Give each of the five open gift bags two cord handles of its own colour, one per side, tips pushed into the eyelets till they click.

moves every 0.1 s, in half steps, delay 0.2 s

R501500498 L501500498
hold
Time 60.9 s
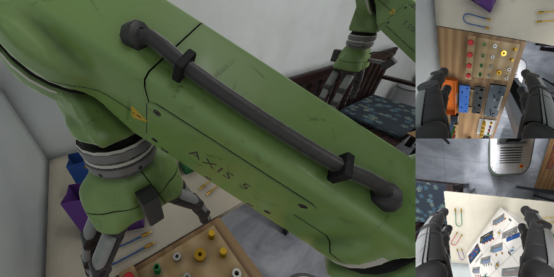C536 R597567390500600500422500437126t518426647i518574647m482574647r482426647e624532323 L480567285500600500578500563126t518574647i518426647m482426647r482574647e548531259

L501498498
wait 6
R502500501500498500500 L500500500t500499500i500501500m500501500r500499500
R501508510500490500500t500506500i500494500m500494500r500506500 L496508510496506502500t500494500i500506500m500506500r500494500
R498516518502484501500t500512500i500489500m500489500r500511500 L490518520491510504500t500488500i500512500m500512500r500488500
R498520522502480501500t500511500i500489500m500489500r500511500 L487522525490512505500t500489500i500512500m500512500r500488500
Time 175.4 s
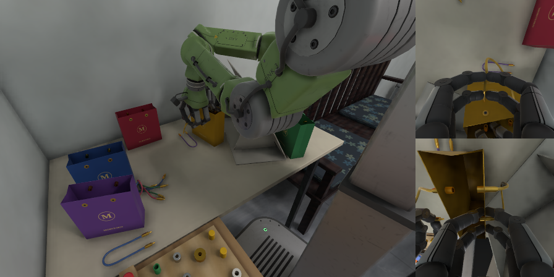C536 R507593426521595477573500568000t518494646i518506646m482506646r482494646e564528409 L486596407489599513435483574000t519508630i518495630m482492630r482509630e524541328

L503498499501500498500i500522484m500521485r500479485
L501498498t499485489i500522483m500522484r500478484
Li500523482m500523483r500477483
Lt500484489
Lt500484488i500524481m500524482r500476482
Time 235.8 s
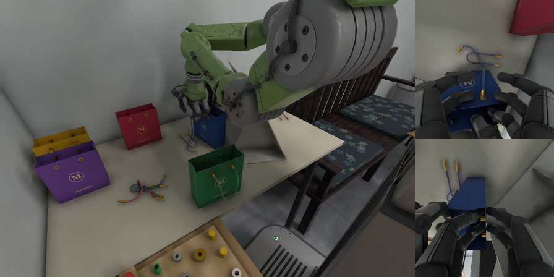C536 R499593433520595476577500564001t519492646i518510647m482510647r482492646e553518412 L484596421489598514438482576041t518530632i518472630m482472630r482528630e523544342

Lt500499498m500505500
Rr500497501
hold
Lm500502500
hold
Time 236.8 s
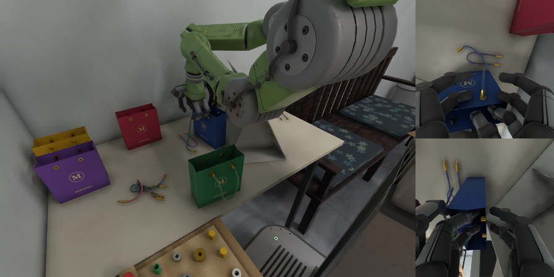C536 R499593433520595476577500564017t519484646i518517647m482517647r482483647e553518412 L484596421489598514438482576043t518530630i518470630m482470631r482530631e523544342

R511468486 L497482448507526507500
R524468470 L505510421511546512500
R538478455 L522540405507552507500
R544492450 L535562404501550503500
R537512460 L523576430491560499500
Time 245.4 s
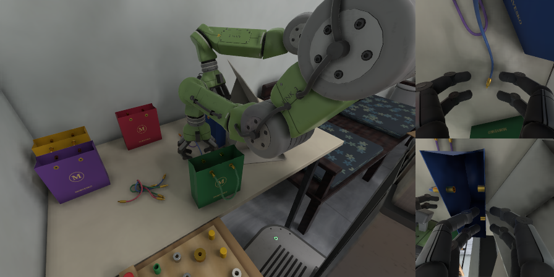C536 R509592421520595476577500564017t519484646i518517647m482517647r482483647e565524403 L489622390500600500599500511044t519530631i518470630m482471631r482530631e530548325

hold
L503498499
hold
hold
hold
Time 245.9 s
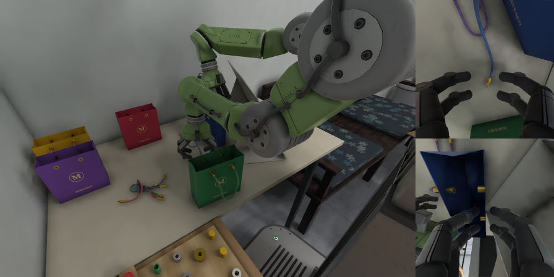C536 R508592421520595476577500564017t519484646i518517647m482517647r482483647e565524403 L489622390500600500599500511044t519530631i518470630m482471631r482530631e529548325

hold
hold
hold
hold
hold
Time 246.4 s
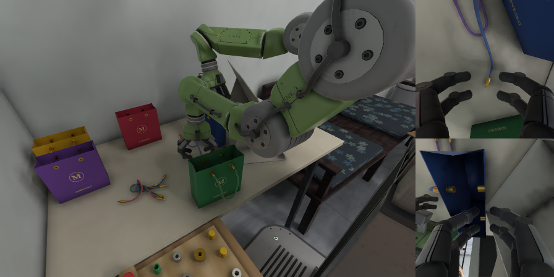C536 R509592421520595476577500564017t519484646i518517647m482517647r482483647e565524403 L489622390500600500599500512044t519530631i518470630m482471631r482530631e529548325

hold
hold
hold
hold
hold
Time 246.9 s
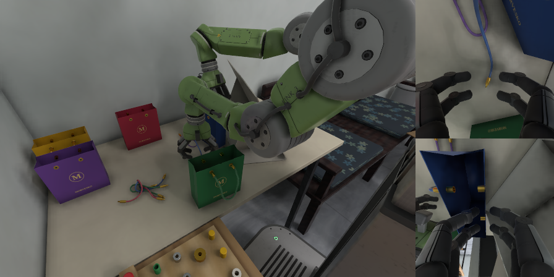C536 R509592421520595476577500564017t519484646i518517647m482517647r482483647e565524403 L489622390500600500599500512044t519530631i518470630m482471631r482530631e529548325

Rt500503501i500496500m500496500r500505500 L505504503500504500500t500495500i500504500m500504500r500496500
Rt500504501i500495500m500495500r500506500 L507508507500506500500t500494500i500505500m500505500r500495500
Rt500505500i500495500m500495500r500506500 L510514511500508500500m500505500r500495500
Rt500506500i500495500m500495500r500506500 L509516513500510500500i500505500m500505500r500495500
Rt500506500i500495500m500495500r500506500 L508518510499508502500t500498500i500505500m500505500r500495500
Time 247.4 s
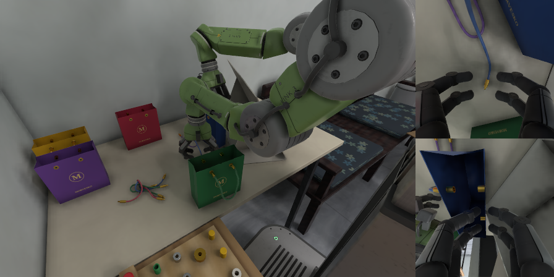C536 R509592421520595476577500564010t519487647i518513647m482514647r482487647e565524403 L490623391500600500600500508035t519525631i518474630m482474631r482526631e529548325

Rt500505500i500495500m500495500r500506500 L506516506499506502500i500505500m500505500r500495500
Rt500505500i500494500m500495500 L503512502t500497500i500505500m500505500r500495500
Rt500503498i500496498m500496498r500505498 L502510501t500497500i500505500m500505500r500495500
Rt500509495i500487493m500488494r500513493 L501510498t500496500i500505500m500505500r500495500
Rt500514492i500480488m500480489r500521488 L501508498t500496500i500505500m500505500r500495500
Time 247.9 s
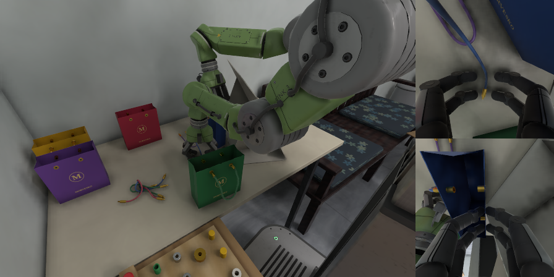C536 R508592421520595476577500564000t519493648i518508648m482509647r482493648e565524403 L491628393500600499600500503025t519522631i518481630m482481631r482519630e528548328

R502500501t500516492i500478488m500478488r500523487 Lt500496500i500504500m500505500r500495500
R500502500t500515492 Lt500497500i500504500m500505500r500495500
Rr500521488 L501504498500500500500t500496500i500504500m500505500r500495500
Lt500496501i500504501m500504501r500496501
L500504496t500496501i500504501m500501501r500499501
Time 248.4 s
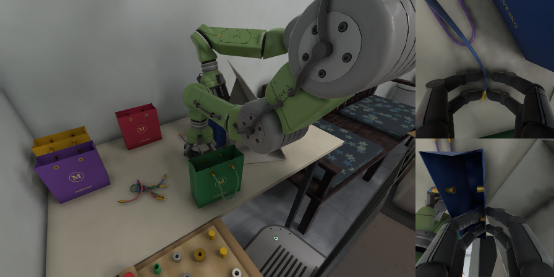C536 R509592421520595476577500564000t519495646i518507646m482507646r482495646e565524403 L491628393500600500600500503013t519516630i518487630m482489630r482512630e528549328

Lt500496500i500504500m500499500r500501500
Lt500496500i500505500
Lt500496500i500505500
L502504497t500496501
Lt500496500i500505500
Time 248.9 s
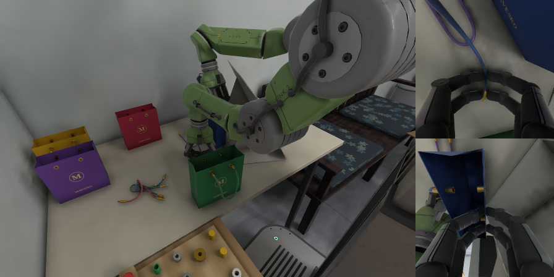C536 R509592421520595476577500564000t519495646i518507646m482507646r482495646e565524403 L491628393500600500600500503001t519510630i518493630m482490630r482511630e528549328

Lt499500500i500501500
Lt500493495i500512492m500511494r500489494
Lt500486490i500521484m500521486r500479486
L502502497t500482487i500527478m500525481r500475481
L502488497500498500500t500482487i500526478m500525480r500475481
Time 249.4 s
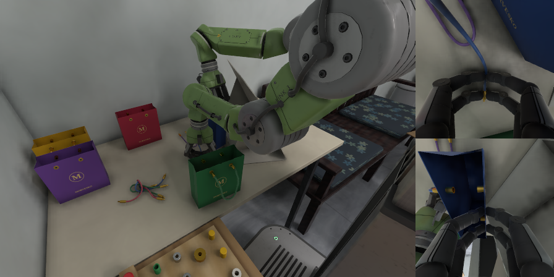C536 R509592421520595476577500564000t519495646i518507646m482507646r482495646e565524403 L491628393500600500600500503000t518508630i518494630m482491629r482509629e528549328

L498474496500492500500m500526480
L488468497500468496500i500526478r500474481
L478472498502440494500
L474480500503424492500r500474480
L475488498503418492500i500527478
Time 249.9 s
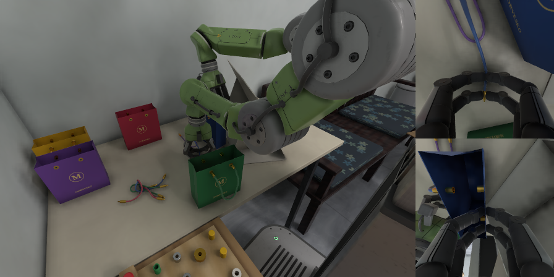C536 R509592421520595476577500564000t519495646i518507646m482507646r482495646e565524403 L489624393502600501598498519000t519507629i518495629m482491630r482509629e528548327

L483484501504416493500
L490476505505416496500
L501464510505416496500m500527479
R503500499 L508456514507416497500
L508450517506416499500
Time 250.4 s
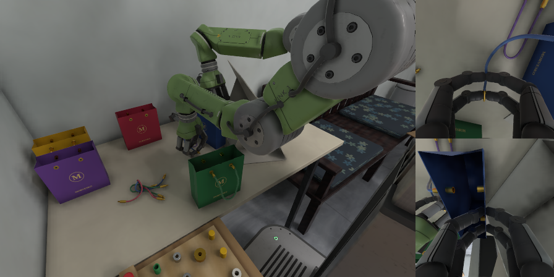C536 R508592421520595476577500564000t519495646i518507646m482507646r482495646e565524403 L484618394505600507557491582000t519507630i518495630m482491630r482509629e527548327

L508448517506416499500
L504448517506416499500
L502450515504416500500
L501450517503416502500
L506454520503420502500
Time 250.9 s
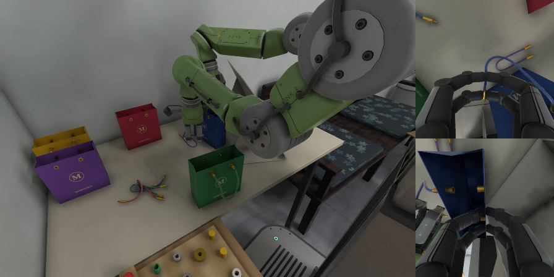C536 R509592421520595476577500564000t519495646i518507646m482507646r482495646e565524403 L485605399497599514483485597000t519507630i518495630m482491630r482509630e529548325

L514468523504444500500
L521482523502470501500
L515492514500488500500
L507498504
hold
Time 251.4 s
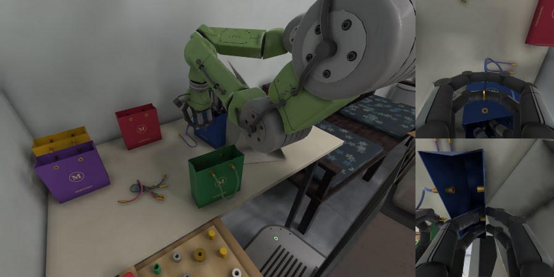C536 R509592421520595476577500564000t519495646i518507646m482507646r482495646e565524403 L488596404488598513437482576000t519507630i518495630m482491630r482509630e529548327

hold
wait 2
L505498503t500480484i500529474m500529475r500471476
L510498506t500479482i500531471m500531472r500469473
L514498511500502500500r500469472
L516500512t499480484
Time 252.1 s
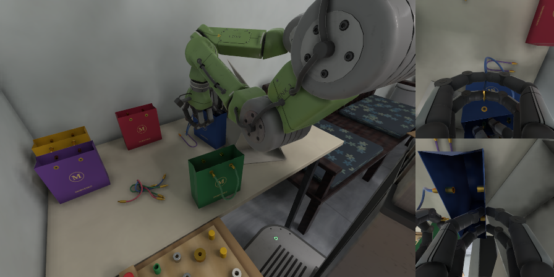C536 R509592421520595476577500564000t519495646i518507646m482507646r482495646e565524403 L489596405489598513437483576000t519507630i518495630m482491630r482509630e529547328

L516500512i500530472m500532471
L515498510
L514498509t500479481i500531469r500468472
L515498510t500478481i500532469
L519498512
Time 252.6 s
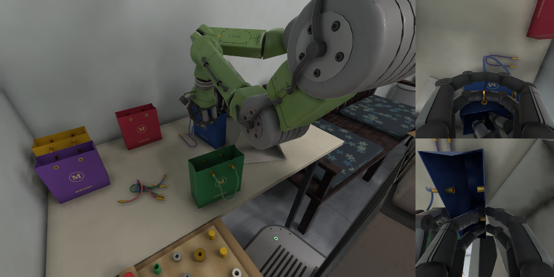C536 R509592421520595476577500564000t519495646i518507646m482507646r482495646e565524403 L492597408489599513438483576000t519506630i518496630m482491630r482509629e529547329

L521498516t499478481
Rt500512494m500476487r500517490 L521500516
L516500512i500532468
hold
Rt500512493m500476488r500519489
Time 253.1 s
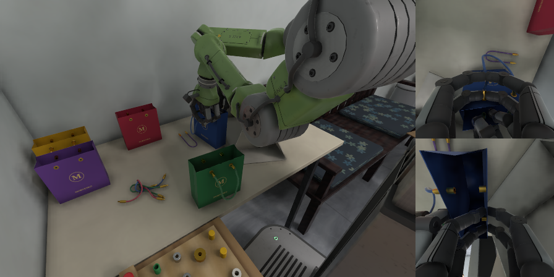C536 R509593422520595477577499564000t519497645i518509646m482510646r482497645e566524403 L494596410489598513438483576000t519506630i518496631m482491630r482509629e529547331

L512502507
L512502507500502500500
hold
L511502505i500531469m500532472r500469473
L508502503t499480482i500530471m500531474r500470475
L503502499t499480483i500529472m500530475r500470476
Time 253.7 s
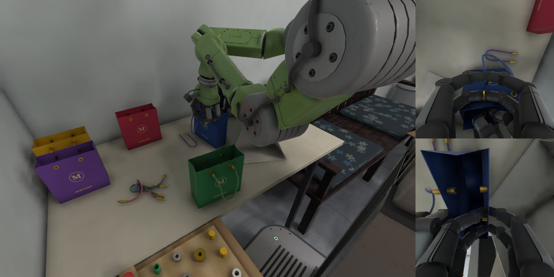C536 R510593422520595477577499564000t519498645i518510647m482511646r482499645e566524403 L495596410489598514438482576000t519506630i518496631m482491630r482509629e529547331

L500502496t500481484i500529474m500529476r500471477
L499502494m500529477
R499498494499500502500 L498502496r500472478
Li500529473
hold
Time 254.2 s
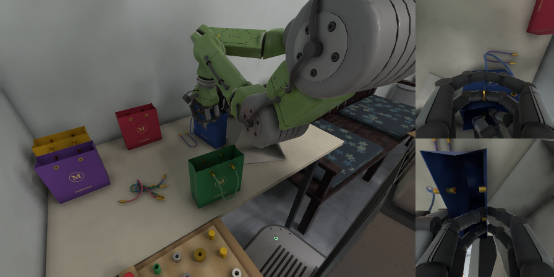C536 R509592422520595477577499564000t519497645i518509646m482509646r482497645e565524403 L494596409489598514438483577000t518507631i518495632m482491630r482509630e529547330

Rt500513493m500478489r500521487 Lm500528477
hold
Rt500510495i500483492m500483493r500516491 Lt500481484i500528474m500528478r500473479
Rt500503499i500494498m500494498r500506498 Lt500489490i500518484m500518487r500482487
Rt500499500i500501500m500501500r500499500 Lt501507497i500495495m500497497r500503497
Ri500501500r500499500 Lt501520500i500478499m500481500r500519501
Rt500498499i500501499m500501499r500498499 L503500499t500523502i500474500m500478501r500522501
R501500498t500498500i500502500m500502500 Li500479502r500520502
Rt500494500i500505500m500506500r500493500 Lt500506501i500491501m500492501r500509501
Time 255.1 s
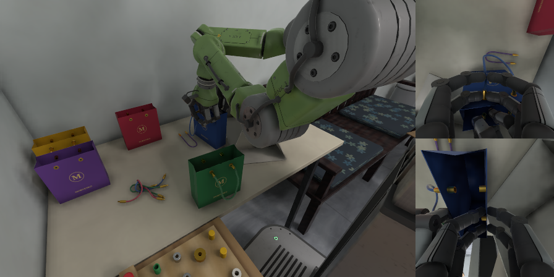C536 R509592421520595476577500564000t519495646i518511647m482511647r482495646e566524403 L494596409489598514438483577009t519515630i518490628m482487628r482513628e529547330

Rt500488501i500511500m500511500r500486501 Li500498500m500498500r500502500
Rt500486501i500511500m500511500r500485501 Lt500499500
Rt500489501i500507500m500507500 Lt500499498r500499500
Rt500493500r500494500 Lr500499500
Rt500496500
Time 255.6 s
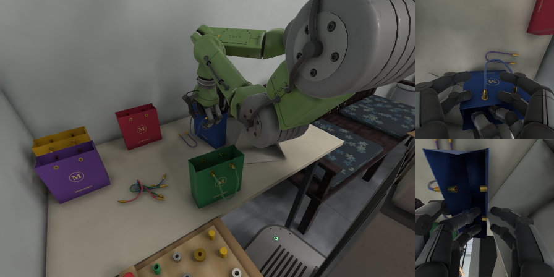C536 R509592421520595476577500564021t519483646i518520647m482520646r482483646e565524403 L494596409489598514438483577044t518530632i518470631m482470631r482531631e529547330

Rt500497500 Lr500498500
hold
hold
hold
L502498497
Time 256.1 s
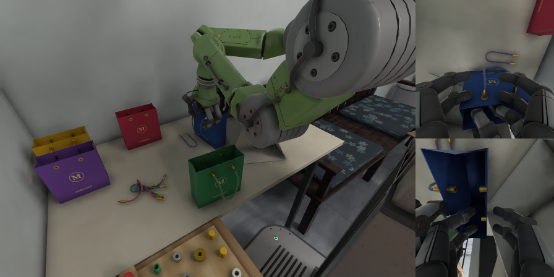C536 R509593421520595476577500564030t519476646i518523647m482523646r482477646e566524403 L494596409489598514438483576043t518530630i518470631m482470630r482530630e529547330

L499484490
R500494500t499499500 L491472480499498502500
R503478499t499500500 L473482457497488498500
R501458498500502500500t500501500 L455504433495476497500r500501500
R499442494502516501500 L443528419493468496500
